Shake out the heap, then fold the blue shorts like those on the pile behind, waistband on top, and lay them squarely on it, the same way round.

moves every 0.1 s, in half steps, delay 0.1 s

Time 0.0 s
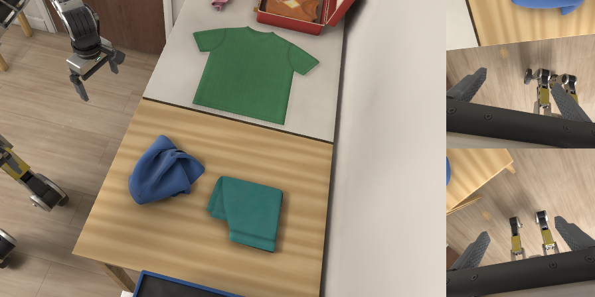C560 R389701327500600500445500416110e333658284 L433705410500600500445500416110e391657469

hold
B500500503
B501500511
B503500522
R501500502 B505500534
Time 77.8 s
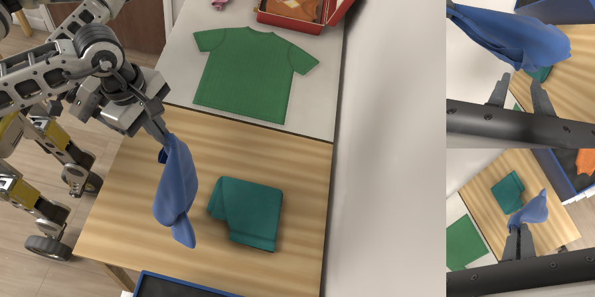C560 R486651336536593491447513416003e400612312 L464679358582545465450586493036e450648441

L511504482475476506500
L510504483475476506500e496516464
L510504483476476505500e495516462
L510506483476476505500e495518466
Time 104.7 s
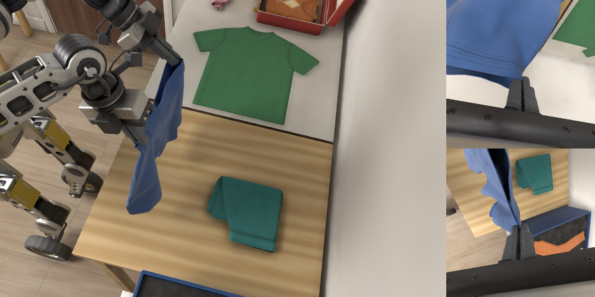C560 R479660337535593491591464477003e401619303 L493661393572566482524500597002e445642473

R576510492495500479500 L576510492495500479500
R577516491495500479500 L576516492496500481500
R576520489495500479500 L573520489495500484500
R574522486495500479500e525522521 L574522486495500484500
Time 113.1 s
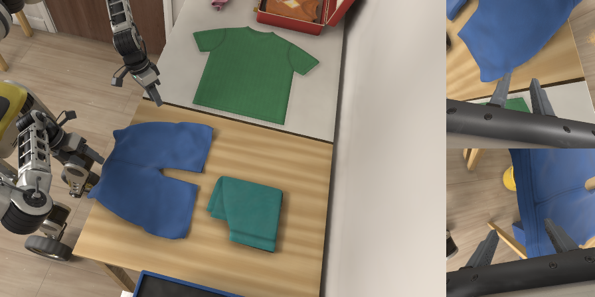C560 R422759377556582490581443486081e411696316 L470737422532592477442538572033e427675501

R505502514500498500503 L521500505487472512500
R506500515 L519500506485470511500
R506500515500498500500 L520498508485470511503
R506500515 L522498506485470511500
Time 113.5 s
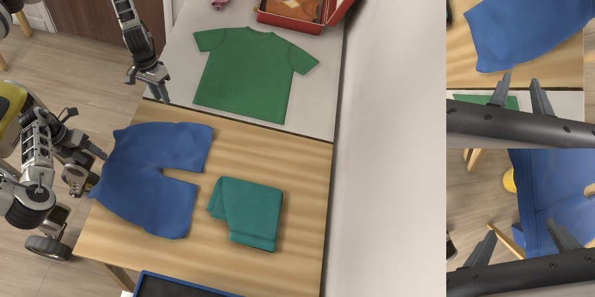C560 R423759380556582490581443487084e412697319 L474737423529592474425539553034e426675501

R506500515502498499505 L522500506485472511500e502494499
R505502514 L520500508485472511500
R505502514499498498503 L522498506485470511500
R506500515 L519498506487470512500
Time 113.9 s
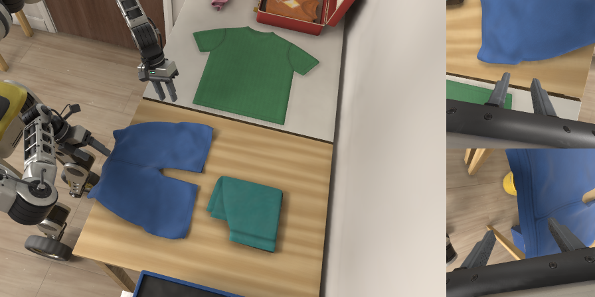C560 R424760383557582491581443487092e412697322 L479737425528591470412537531036e426675502

R506500515500498500503 L522498506485470511503
R505502514500498500500 L522498506485472511500
R505500514 L519500506488474511500
L512500503492482506500
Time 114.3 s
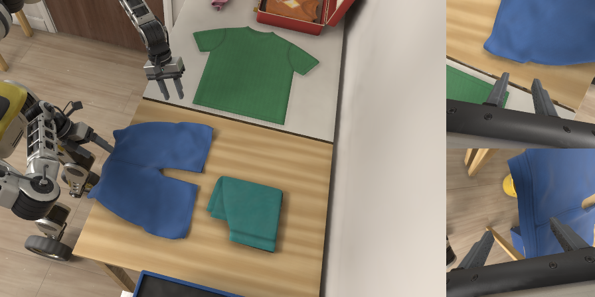C560 R425760387557582492581442489095e413697324 L484737426527590466405531507039e426675501

hold
R500500500 L500498500500500500500
hold
L500500500
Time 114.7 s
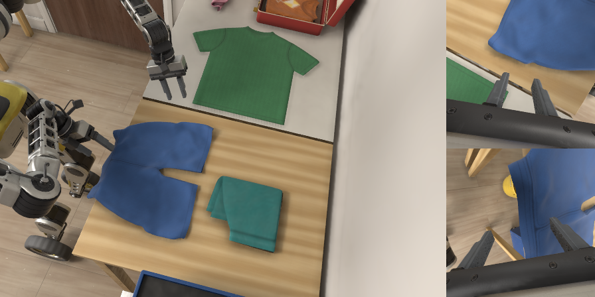C560 R426760387557582492581442489095e413697324 L485737427527590466404529501039e426675502

hold
hold
R502502506500498497503 L510500503494488505500
R504502512500498497505 L519500506487476509500
R506502515500498500500 L522498506485470511500
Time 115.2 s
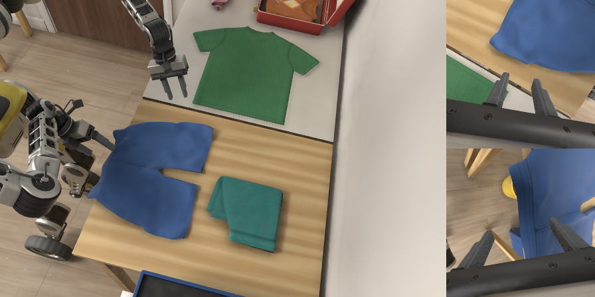C560 R426760389558581492580441490095e413698326 L486737427527589464404526491039e426676501

R506500515 L521498505487470512500
R505500514 L517502503486472515500
R504502512499498498500 L511508502486474518500
R504504509 L511508502485474521500
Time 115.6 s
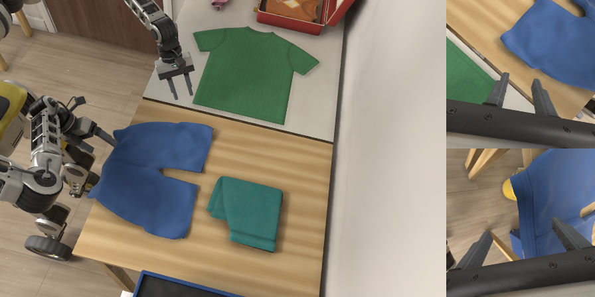C560 R427760392558581493580441491100e413698328 L490737428525588460406513469039e426677501

R504504509 L513508501485476521500
R504504512 L513508501487476519500
R504504512502498499500 L511508502488474521500
R505504511 L511508502488474521500
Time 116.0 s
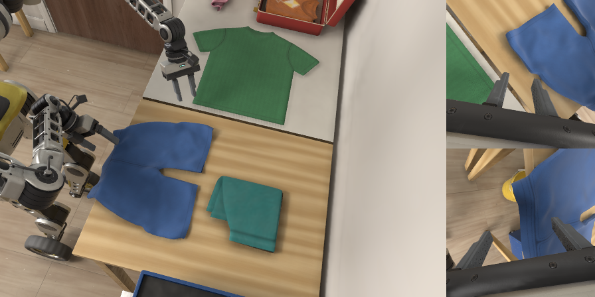C560 R428761394559580493580441491100e413699330 L493739428519587455413494451039e428679499

R505504511 L512508499487476519500
R504502512 L512508499485476521500
R504502512499498498500e505496514 L511508502485474521500
R504504509 L511506502487474519500
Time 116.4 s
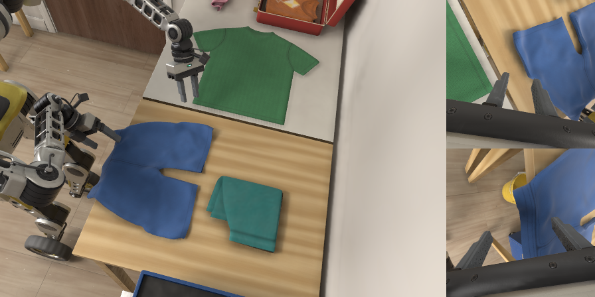C560 R429762397560580494580440492100e413699333 L495741428515585450426475437039e429681497

R504504509 L512508499487476519500e507500493
R504502512 L512508499487476519500e509500491
R504502512500498500500 L513506501487474519500e506508491
R505504511 L513506501485474521500
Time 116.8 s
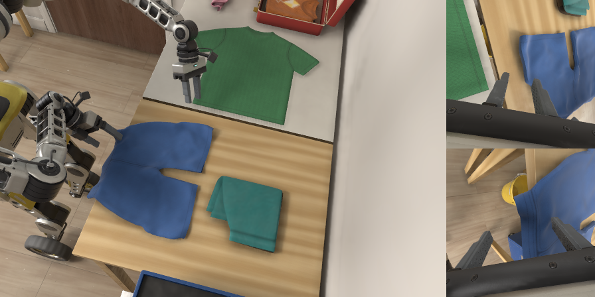C560 R430763399560580494580440493100e414699335 L498742428512582444445459428039e430682495

R505504511 L513508501485476521500
R504504512502498499500 L513508501487476519500
R504502512 L514506499487474519500
R503502510 L513506498487474519500
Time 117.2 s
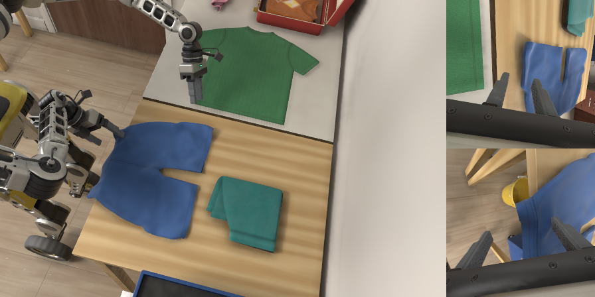C560 R431763401560580495579439493100e414699337 L501744428512577438466444424039e431684493

R503504510499500498500 L513508501487476519500
R505504511 L513508501485476521500
R505504511500498500500 L514506499485474521500
R505504511500498500500 L514506499488474521500
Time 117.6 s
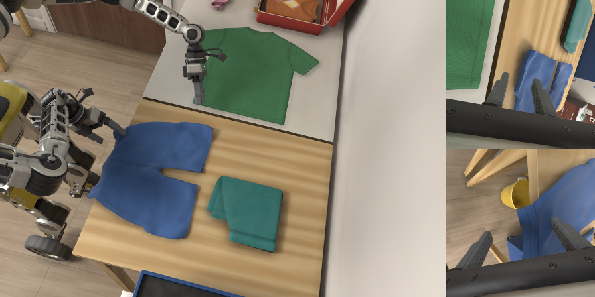C560 R432764404561579495579439494100e413700339 L504745428512572432490432427039e432687490

R503504510 L513506501489476518500
L508504501493486510500
hold
L500500500500500500500
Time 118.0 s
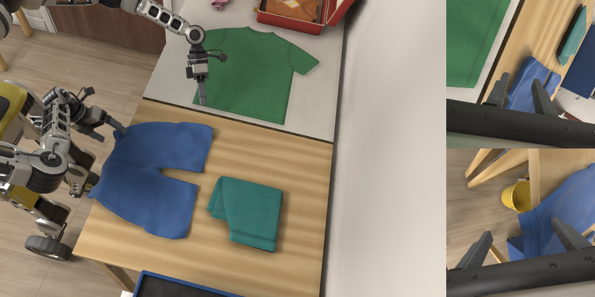C560 R432765405561579495579439494100e413700340 L506746428514569429505428430039e432688489

hold
R503500500 L500500500
R520498500 L501500502500500500500
R539496499
R546498499
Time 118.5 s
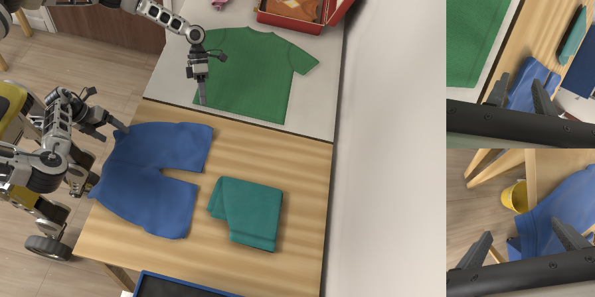C560 R437764405561579495579439495100e414699340 L506746428514569429505428430039e432688489

R546498499
R546498499
R542498497502500499484e509484499
R522494499
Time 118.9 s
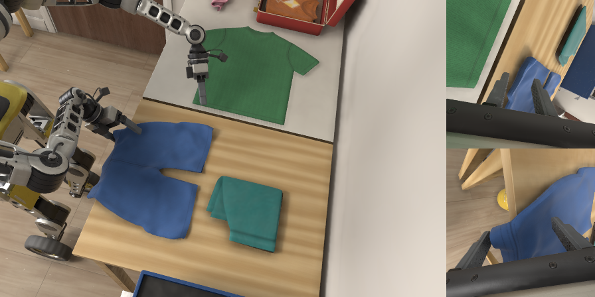C560 R446764405561579495579439494100e415696339 L506746428514569429505428430039e432688489

R498492501500498500467
R487492502
R486492501500500500490
R486492501500502500490
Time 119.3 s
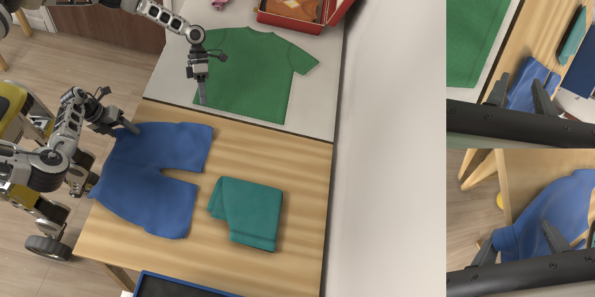C560 R445762405561579496579439495057e416695339 L506746428514569429505428430039e432688489

R487494502500500500490
R488494501500500500490
R490494500500500500490
R490496500500500500490
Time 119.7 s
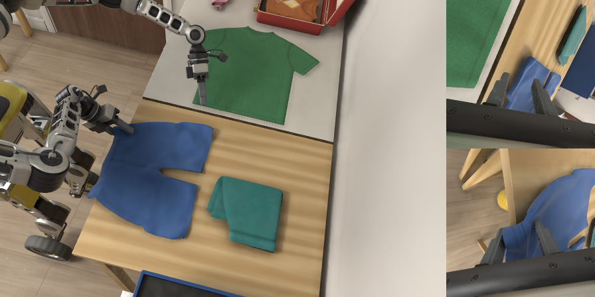C560 R442761405561579496579439494037e416696339 L506746428514569429505428430039e432688489

R490496500500500500490
R487498499500500500490
R487500502500500500490
R491502501500500500490
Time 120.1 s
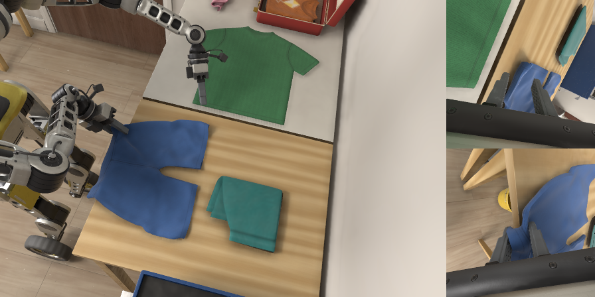C560 R440760405561579496579439494017e415696339 L506746428514569429505428430039e432688489

R497502500500500500491
R500500500500500500491
R500500500500500500494
R500500500500500500494
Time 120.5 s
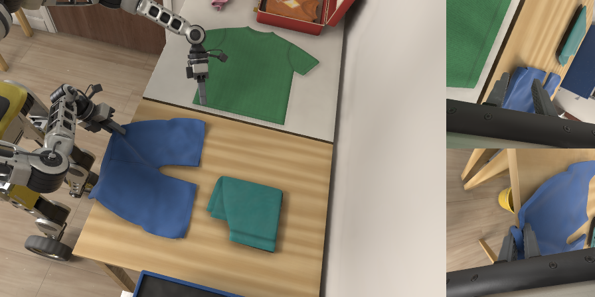C560 R439761405561579496579439494010e415696339 L506746428514569429505428430039e432688489

R500500500500500500495
R500500500500500500495
R500500500500500500495
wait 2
R500500503 L498500504 B501500498
L499500506500498500500 B501500496
R501500504500498500500 L499500506 B500500493
R499500506 L497500510500498500500 B499500490
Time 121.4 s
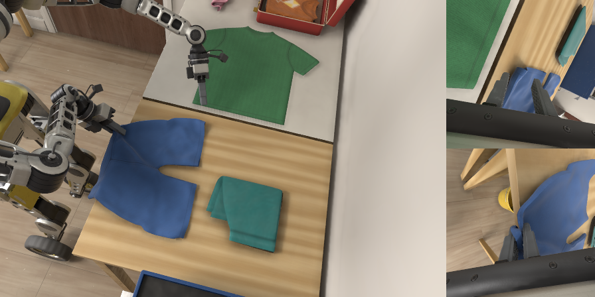C560 R440761405561579495579439494009e415696339 L506746427513569429504428430039e433688489

R499500508499496498500 L496500515500498500500 B500500488
R498500511 L497500520500496500500 B500500486
R499500516500496500500 L495500524500496500500 B500500484
R497500517500494500500 L493500527500494500500 B500500481
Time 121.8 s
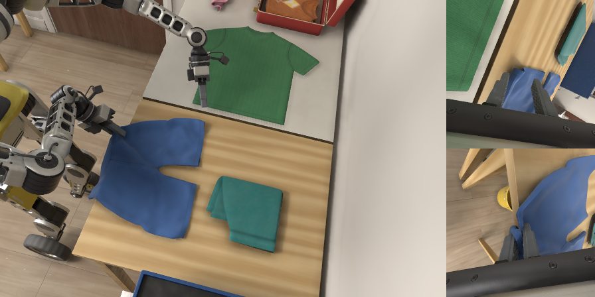C560 R440761403561579494578438493009e412696338 L506746425512569429503428430039e435688488

R499500518500492500500 L493500532500494500500 B500500480
R500500520500492500500 L494500536500494500500 B500500479
R498500524500492500500 L493500542500492500500 B500500478
R496500525500492500500 L490500544500492500500e482484530 B500500477
